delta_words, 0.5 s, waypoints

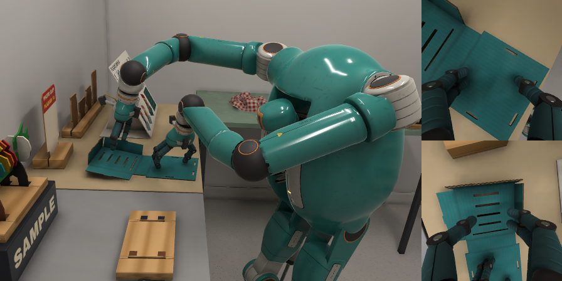R -264 447 1084, -25 96 15, 10 -12 99, 53, tips 0 -35 145, 12 35 147, -12 34 147. L -91 506 1083, -25 90 37, 88 5 47, 79, tips 0 49 146, 12 -47 147, -12 -48 146. Base. Camera 528, 3 37 93, 100 -7 0

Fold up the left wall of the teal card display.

R left 37 down 1 near 88 tipaway 15 cw 7 tipleft 5 open 1t500500500i500500500m500500500 L down 18 tipnear 1 open 5t500504501i500500500m500499502 B500500500
